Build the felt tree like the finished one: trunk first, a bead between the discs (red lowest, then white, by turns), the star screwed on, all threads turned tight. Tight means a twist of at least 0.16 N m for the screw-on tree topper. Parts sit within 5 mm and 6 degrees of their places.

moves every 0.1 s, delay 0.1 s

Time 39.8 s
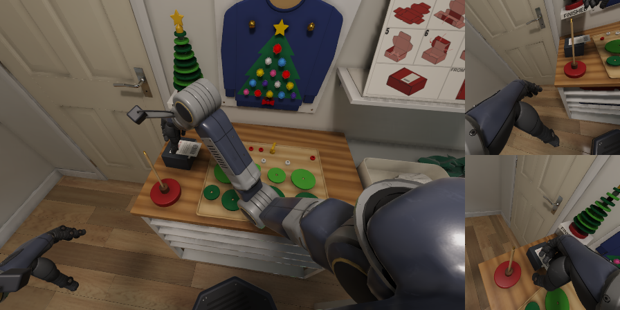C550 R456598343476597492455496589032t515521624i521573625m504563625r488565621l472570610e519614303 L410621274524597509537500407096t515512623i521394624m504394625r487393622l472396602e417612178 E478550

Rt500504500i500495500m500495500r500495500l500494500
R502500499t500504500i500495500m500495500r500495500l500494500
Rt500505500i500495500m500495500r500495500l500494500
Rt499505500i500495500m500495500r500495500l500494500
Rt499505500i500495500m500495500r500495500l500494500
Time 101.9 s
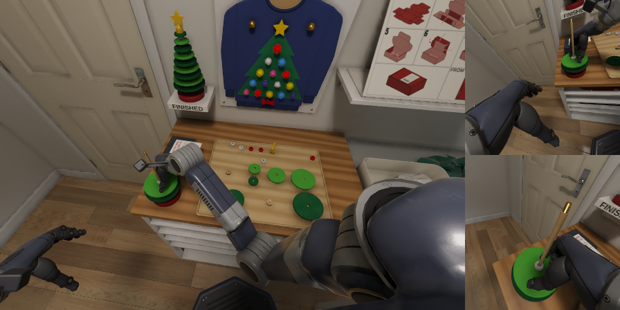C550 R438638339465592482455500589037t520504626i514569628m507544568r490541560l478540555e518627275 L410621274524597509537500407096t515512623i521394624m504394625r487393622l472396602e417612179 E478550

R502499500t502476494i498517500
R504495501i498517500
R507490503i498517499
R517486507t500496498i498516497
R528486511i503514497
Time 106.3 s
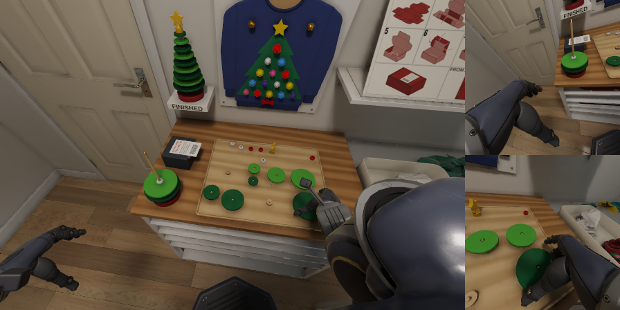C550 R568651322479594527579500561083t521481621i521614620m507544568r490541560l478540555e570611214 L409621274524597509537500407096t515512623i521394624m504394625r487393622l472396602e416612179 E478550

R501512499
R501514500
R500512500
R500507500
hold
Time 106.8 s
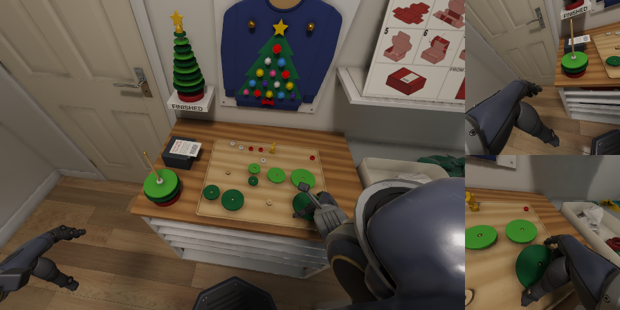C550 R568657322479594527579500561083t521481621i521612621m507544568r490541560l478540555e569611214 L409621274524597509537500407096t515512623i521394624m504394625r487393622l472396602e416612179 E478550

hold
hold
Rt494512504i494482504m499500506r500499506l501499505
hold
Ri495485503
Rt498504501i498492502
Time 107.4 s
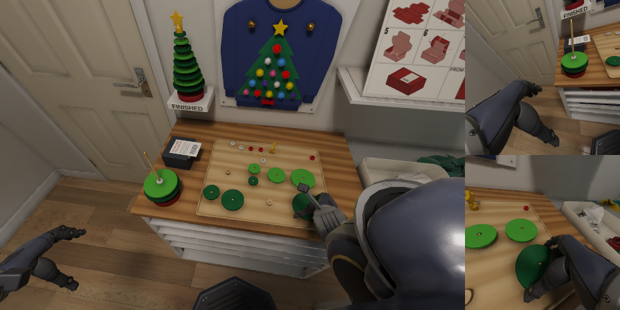C550 R568657322479594528580500561071t518487623i517602624m506544572r490540565l479539559e569611214 L409621274524597509537500407096t515512623i521394624m504394625r487393622l472396602e416612179 E478550

Rt499509503i500487503m500500499r500500498l500500498
Rt499515504i500482503m500500497r500500497
Rt499515504i500481503l501500497
Ri500481503m501500497r500500497l501501497
R500499499m501500497r500500497
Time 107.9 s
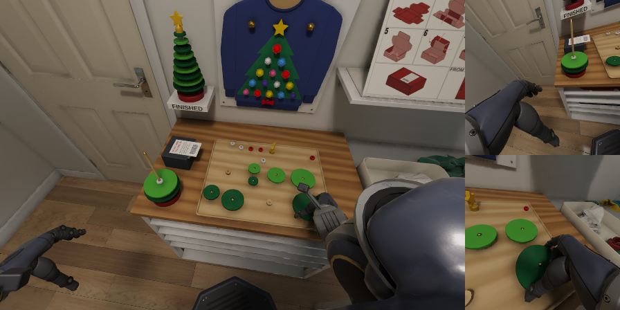C550 R568657322479594528579500561071t517487623i516602624m506544571r490540563l479539557e569611214 L409621274524597509537500407096t515512623i521394624m504394625r487393622l472396602e416612179 E478550

R500498499m500500497l501500498
R500494500m500500497r500500497l500500498
R500489500
R497475500m500500497r500501497l500500498e503502504
R492463501e503506509
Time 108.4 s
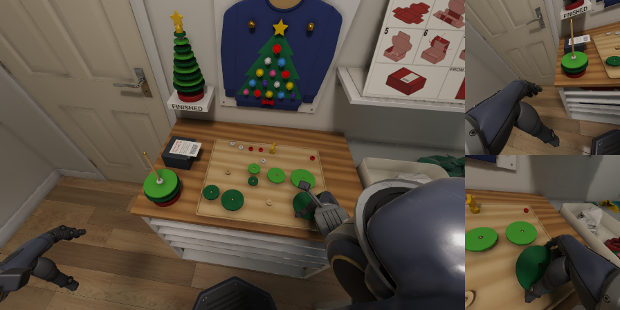C550 R568653322479594527580500561071t516486623i515601625m506544567r490540559l479540554e569611214 L409621274524597509537500407096t515512623i521394624m504394625r487393622l472396602e416612179 E478550

R484458503500497500500m500500497r500501498l500501498e501512516
R476460505500493500500e500517523
R469467506500488500500e500518527
R464474507500484500500i501483502m500501499r500501499l500501499e498519530
R460480508500482500500e494520534
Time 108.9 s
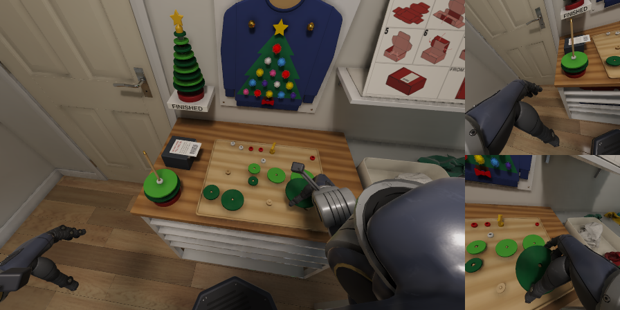C550 R555633325476594524571500571071t516486622i515600625m506544563r490541557l478541552e570618223 L409621274524597509537500407096t515512623i521394624m504394625r487393622l472396602e416612179 E478550

R457483509500482500500e487522538
R455483509500482500500e477523542
R455483509500481500500e467521544
R455483509500481500500
R455483508500482501500
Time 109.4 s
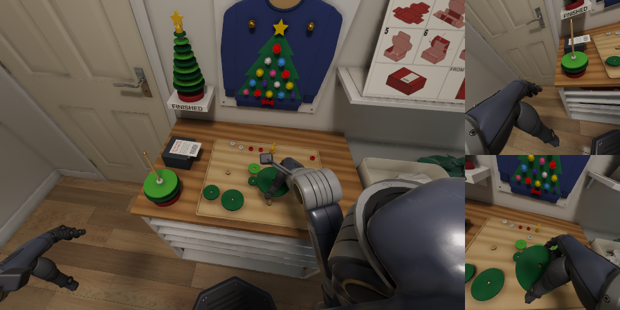C550 R531623329469594514542500591072t516486622i516600625m506545563r490542556l478541551e560630245 L409621274524597509537500407096t515512623i521394624m504394625r487393622l472396602e416612179 E478550

R455482508500482501500
R455482509500482500500
R455482509500482500500
R455482509500481501500
R456482508500481501500
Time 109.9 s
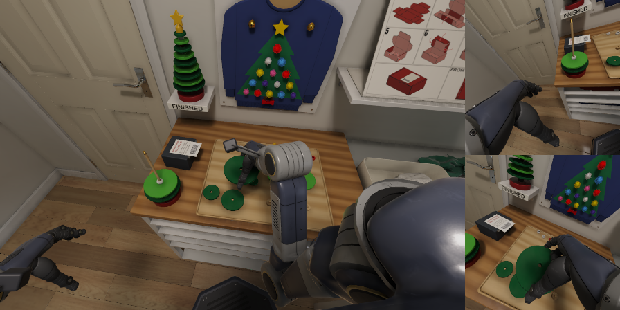C550 R505613334466594503508500600072t516486622i516600625m506545563r490542556l478541551e532632265 L410621274524597509537500407096t515512623i521394624m504394625r487393622l472396602e416612179 E478550

R456482508501482500500
R456482508501482500500
R456483508500482501500t501517504i500484502r499501499
R456483508500482501500
R455483509500483501500
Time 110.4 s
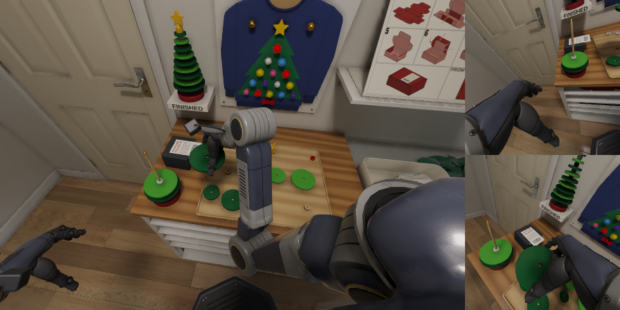C550 R480604338468594490472500596071t516486623i516600625m506545563r490543556l478541551e513624279 L410621274524597509537500407096t515512623i521394624m504394625r487393622l472396602e417612178 E478550

R454484509500486501500
R455487508501490501500
R464491505501495501500
R475495503
R488497502
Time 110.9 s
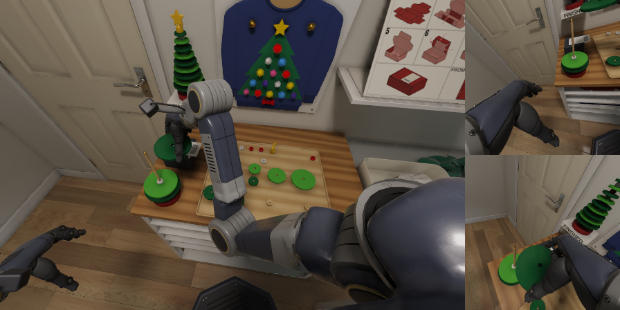C550 R457597342470594484454500589071t517486623i516600624m506545563r489543556l478541551e502613287 L410621274524597509537500407096t515512623i521394624m504394625r487393622l472396602e417612178 E478550

R498499500
hold
hold
R501500499500500500500
hold
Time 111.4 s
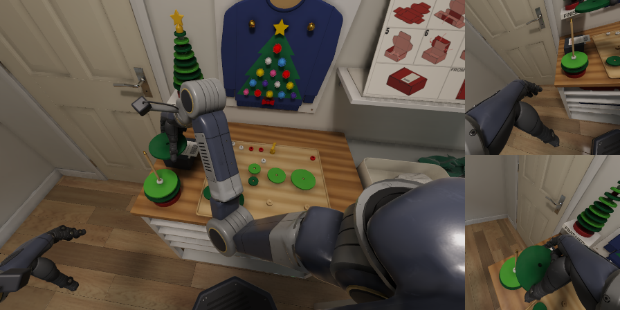C550 R455597342469594485454500589071t517486623i516600624m506545563r489543556l478541551e500613287 L410621274524597509537500407096t515512623i521394624m504394625r487393622l472396602e417612178 E478550

R499499499
R491499498
R482499495
R478499494e491495493
R477499494
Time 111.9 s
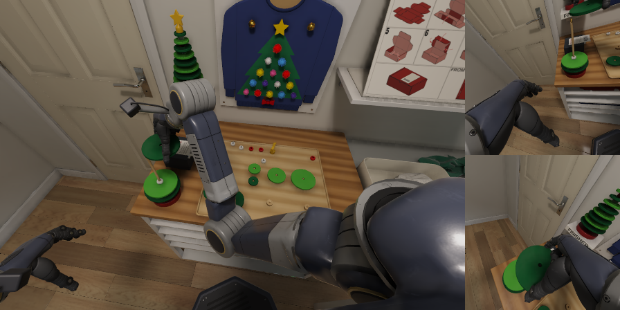C550 R449597341470594484454500589071t517486623i516600624m506545563r489543556l478541551e499612286 L410621274524597509537500407096t515512623i521394624m504394625r487393622l472396602e417612178 E478550

R477500494
R478500494
R486501496
R494503498
R499507499
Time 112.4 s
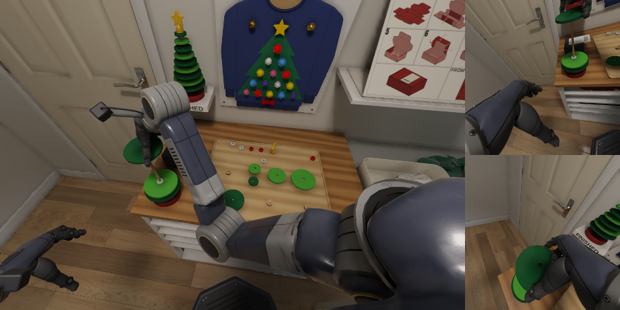C550 R438598339470594485454500589071t517486623i516600624m506545563r489543556l478541551e495609284 L410621274524597509537500407096t515512623i521394624m504394625r487393622l472396602e417612178 E478550

R501510499
R502510499
R502507499
hold
hold
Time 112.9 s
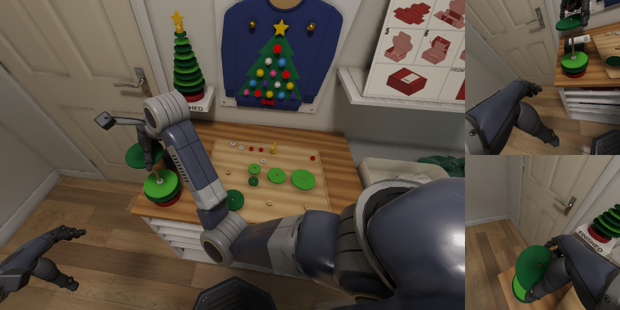C550 R437603339470594484454500589071t517486623i516600624m506545563r489543556l478541551e497612282 L410621274524597509537500407096t515512623i521394624m504394625r487393622l472396602e417612178 E478550

hold
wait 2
R503499499
hold
hold
Rt499517504
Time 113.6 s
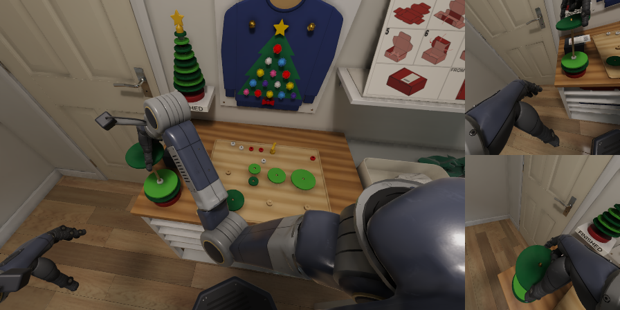C550 R438602338469594485454500589071t517487623i516600624m506545563r489543556l478541551e498612282 L410621274524597509537500407096t515512623i521394624m504394625r487393622l472396602e417612178 E478550

hold
R502501500
R502509500
R501519499
R501529499
R502537499
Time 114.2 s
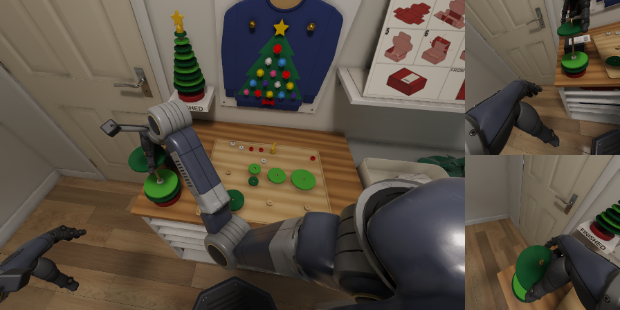C550 R438608339470594485454500589071t516487623i516600624m506545563r489543556l478541551e500615281 L410621274524597509537500407096t515512623i521394624m504394625r487393622l472396602e417612178 E478550

R502540499
R501540500
R501539499
R502535499
R502526499
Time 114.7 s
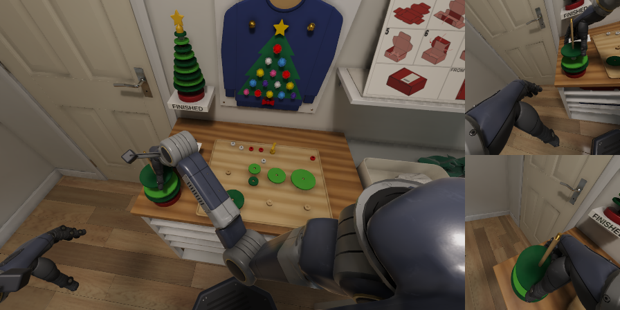C550 R438630339470594484454500589071t516487623i516601624m506545563r489543556l478541551e510623275 L410621274524597509537500407096t515512623i521394624m504394625r487393622l472396602e417612178 E478550

R501516499
R501507500
hold
R502499500
hold
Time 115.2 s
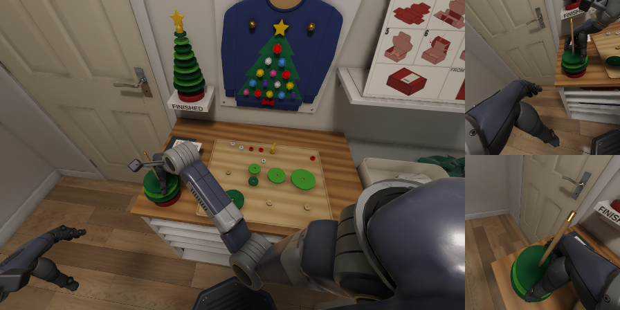C550 R438637339469594484454500589071t516487623i516601624m506545563r489543556l478541551e514625273 L410621274524597509537500407096t515512623i521394624m504394625r487393622l472396602e417612178 E478550

Rt506493497i500504499
Rt505488495i500506498
Rt504488495
R501499499t502493497i501506498
Rt501500500i503504499
Rt500504502i503501500
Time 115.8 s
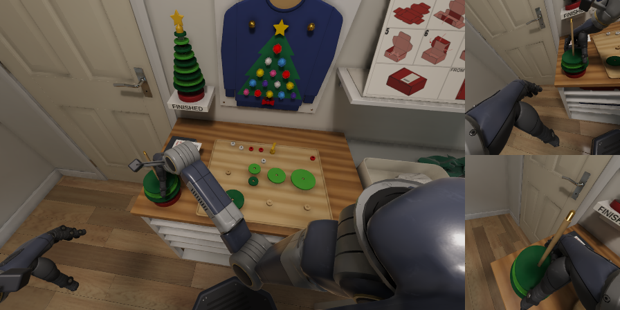C550 R438637339469594485454500589086t521475618i516607622m506545563r489543556l478541551e514625273 L410621274524597509537500407096t515512623i521394624m504394625r487393622l472396602e417612178 E478550

Ri503499501
Rt500503502i503499501
Rt500502501
Ri501501500
Ri501502499
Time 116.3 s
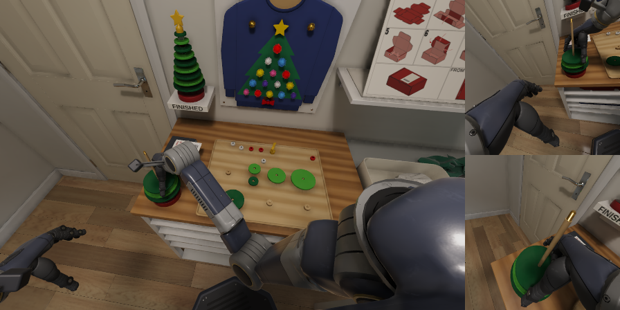C550 R438637339469594485454500589082t521480620i521609623m506545563r489543556l478541551e514625273 L410621274524597509537500407096t515512623i521394624m504394625r487393622l472396602e417612178 E478550

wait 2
R501489499i500499500
R501481499i500499501
R501485500i500498501
Ri500499501
Ri500502499
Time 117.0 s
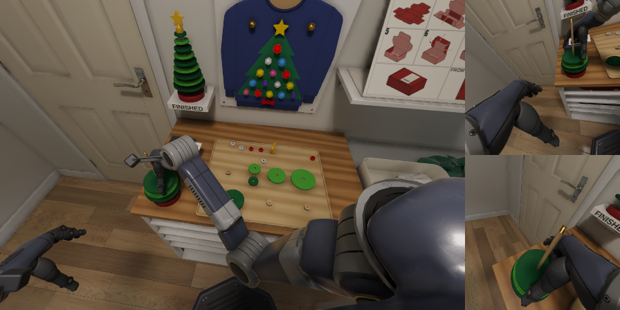C550 R438632339469594485454500589082t521480620i522609623m506545563r489543556l478541551e512624274 L410621274524597509537500407096t515512623i521394624m504394625r487393622l472396602e417612178 E478550

R502500499
R503499500t494511504i493486503m500498512r501497510l501498509
R512496505t494519504i493476503
R524493511t495517503
R536492518t498514501i499487500
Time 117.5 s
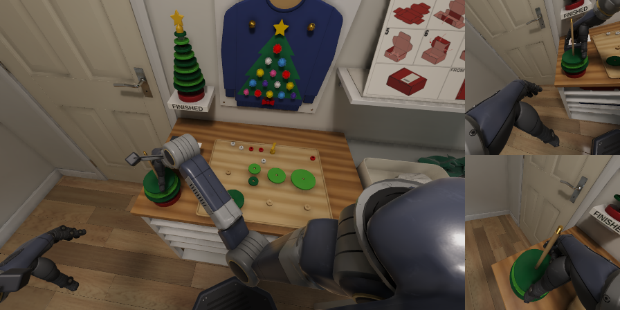C550 R440631340470594485454500589066t517489623i516597625m506543572r490540563l479539558e512624275 L410621274524597509537500407096t515512623i521394624m504394625r487393622l472396602e417612178 E478550

R544492524i500488500e504501508
R548496527500501500500i500487500
R548499528499501501500t500503498i500488500
R547502529499502501500t500509499i500495500
R546505530t500511500i500497500
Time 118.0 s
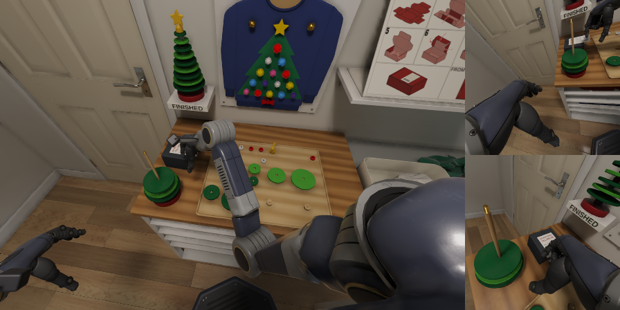C550 R463628353469594484455500589040t515504625i515574625m506543575r490540566l479539560e516625279 L410621274524597509537500407096t515512623i521394624m504394625r487393622l472396602e417612178 E478550

R546506530500502501500t500512500
R547506530t500511500
R547506530500502501500t500503500i500494499m500500499
R546506530499502501500t501514498i502482496m500500497r500501498l500500498
R546506529499502501500t500501500i500499500m500501500r500500501l500499500e505490524
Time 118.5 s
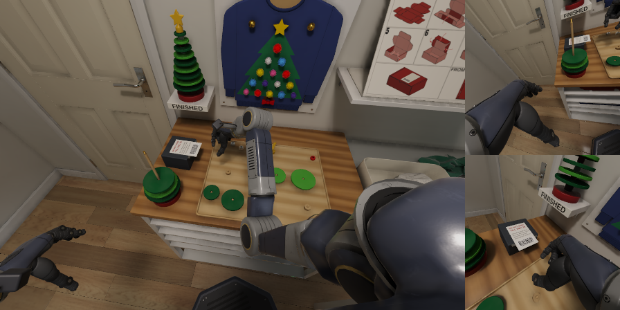C550 R488631370466593485458499591022t515519624i515570625m506543574r490540566l479539560e520623288 L410621274524597509537500407096t515512623i521394624m504394625r487393622l472396602e417612178 E478550

R546506529500502501500t501513498i501493499m500500499r500500499l500500499e506489524
R545510529500502501500t500497501i499510502m500500502r500500501l500500501
R543516528500502500500t499498501
R539525524500502500500
R532533520
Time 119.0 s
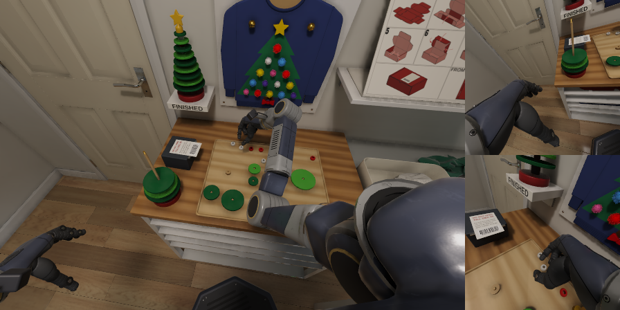C550 R514639388464592485461500592017t515524624i516569625m507543574r490540566l478539560e527617303 L410621274524597509537500407096t515512623i521394624m504394625r487393622l472396602e417612178 E478550

R521532513t500499500
R512524507
R505513502
hold
hold
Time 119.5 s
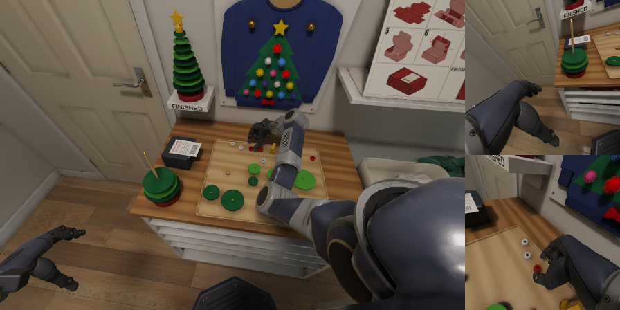C550 R522651393464592485462500593019t515523625i515570625m507543575r490540566l478539560e530617305 L410621274524597509537500407096t515512623i521394624m504394625r487393622l472396602e417612178 E478550

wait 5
R500500499
hold
hold
R500499499
R500500499
R500505499
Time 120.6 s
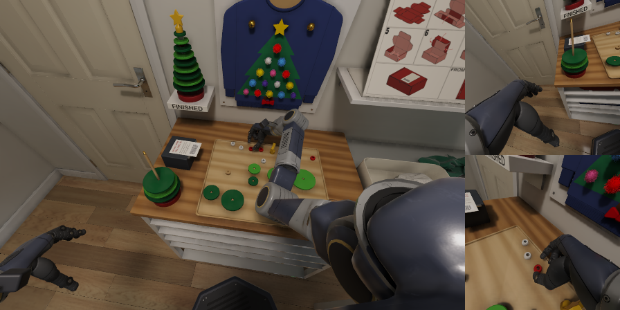C550 R522652393464592485462500593019t515523625i515570625m507543575r490540566l478539560e530617305 L410621274524597509537500407096t515512623i521394624m504394625r487393622l472396602e417612178 E478550

R500510499
R501512499
R501511499
hold
R500501499
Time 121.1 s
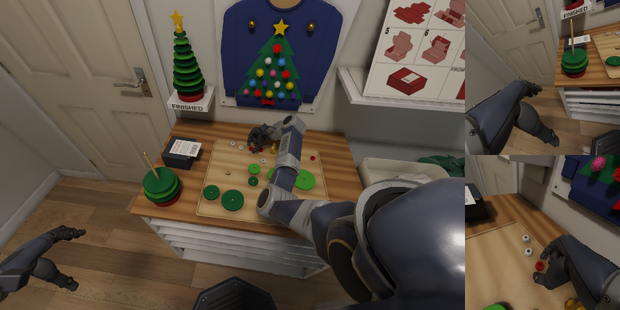C550 R522657393464592485462500593019t515523625i515570625m507543575r490540566l478539560e531618304 L410621274524597509537500407096t515512623i521394624m504394625r487393622l472396602e417612178 E478550

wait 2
R501500499t500505500i500496500
R502500500t500506500
Rt500506500i500495500
Rt500505500i500495500
Rt500505500i500495500
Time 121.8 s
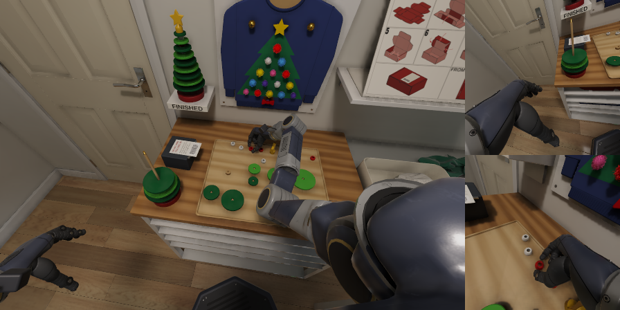C550 R522657393464592485462500593012t515528625i515566625m507543575r490540566l478539560e531618304 L410621274524597509537500407096t515512623i521394624m504394625r487393622l472396602e417612178 E478550

Rt500504500i500495500
Rt500502499i500498499
Rt501506498i501494498m500500498r500500499l501500498
R500500499t501507498i501493498m500500497r500500497
R500499499t501508498m500500497l501500497
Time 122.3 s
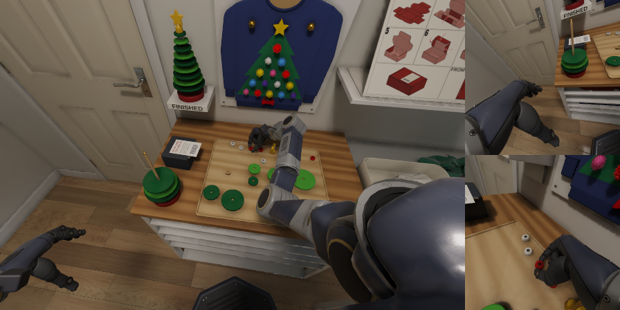C550 R522657393464592485462500593007t515531624i515563625m507543574r490540565l479539559e531618304 L410621274524597509537500407096t515512623i521394624m504394625r487393622l472396602e417612178 E478550

R500495499m500500497r500500497
R500489499i501493498m500500497r500500497l500500498
R498475497t500507498m500500497l500500498
R494461494m500500497r499500497l500500498
R487456490
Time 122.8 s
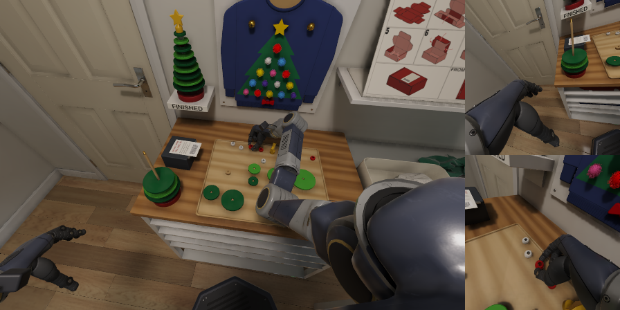C550 R522652392464592485462500593007t515532624i516563625m507544569r491540561l479539556e530617304 L410621274524597509537500407096t515512623i521394624m504394625r487393622l472396602e417612178 E478550

R481457486500499500500t501507498m500500497r500501498l500501498e486497499
R474462481
R469467477500499501500
R465473475500498500500m500501498r499501499l500501499
R463476474499498500500
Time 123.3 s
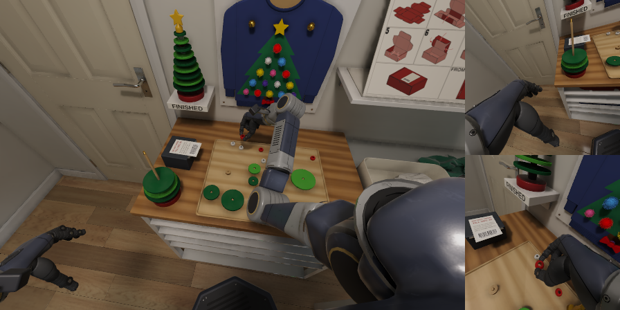C550 R510630384464592486461499592007t515532624i516563625m507544566r490541558l479540553e523617302 L410621274524597509537500407096t515512623i521394624m504394625r487393622l472396602e417612178 E478550

R463477473499498501500
R464477473
R464477473500498500500
R463477474500498500500
R463477474500498500500
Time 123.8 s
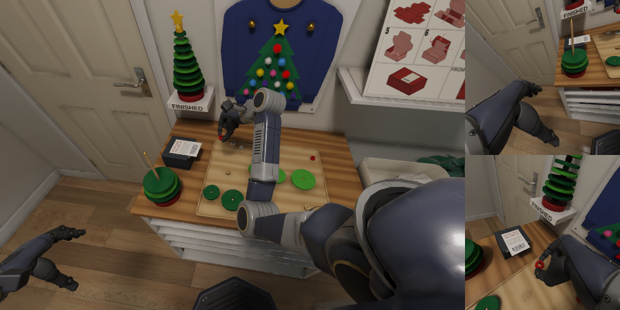C550 R489617370465592484459500591007t515532624i516563625m507545564r490542558l478541552e516618295 L410621274524597509537500407096t515512623i521394624m504394625r487393622l472396602e417612178 E478550

R463477474e482494493
R464476473499499500500e481492493
R464476473499498501500e482491494
R464477474500498501500
R463479474500498500500
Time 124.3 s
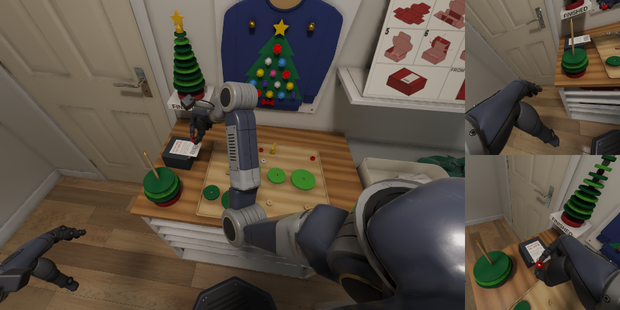C550 R468605355465592483456500590007t515532624i516563625m507545564r490542558l478541552e507616291 L410621274524597509537500407096t515512623i521394624m504394625r487393622l472396602e417612178 E478550

R463481473
R465485473
R472490478
R480494485
R491498493
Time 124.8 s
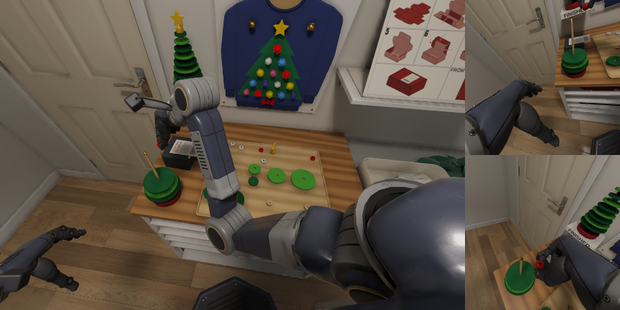C550 R449596341466592482455500589007t515532624i516563625m507545564r490542558l478541552e499611287 L410621274524597509537500407096t515512623i521394624m504394625r487393622l472396602e417612178 E478550

R499499498
hold
hold
hold
hold
hold
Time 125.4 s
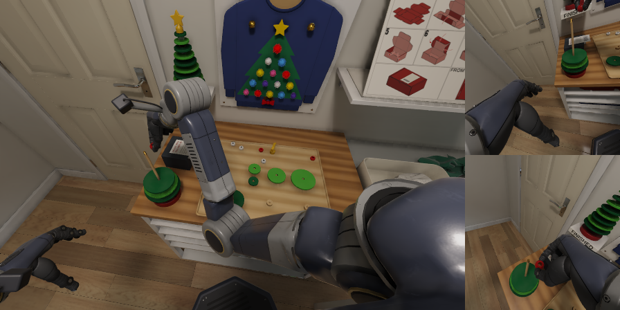C550 R446595340465592482454500589007t515532624i516563625m507545564r490542558l478541552e498611287 L410621274524597509537500407096t515512623i521394624m504394625r487393622l472396602e417612178 E478550

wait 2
R489500497
R477501494
R481502495
R492504497
R499505499
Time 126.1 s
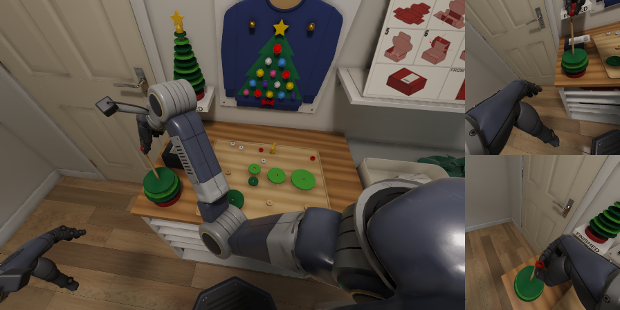C550 R439596338466592482454500589007t515532624i516563625m507545564r490542558l478541552e497610285 L410621274524597509537500407096t515512623i521394624m504394625r487393622l472396602e417612178 E478550

R502506499
R503504499
hold
hold
hold
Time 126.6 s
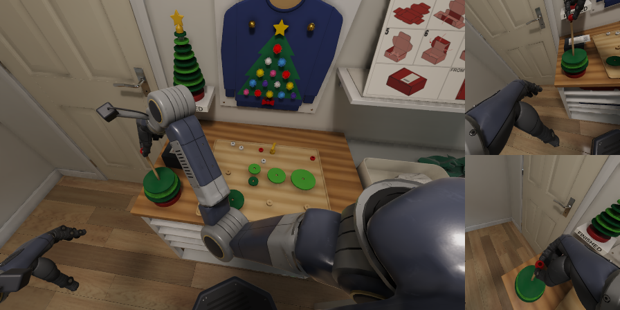C550 R438598338465592482454500589007t515532624i516563625m507545564r490542558l478541552e498611284 L410621274524597509537500407096t515512623i521394624m504394625r487393622l472396602e417612178 E478550

R501501500
R500504500
R501506500
R501506499
hold
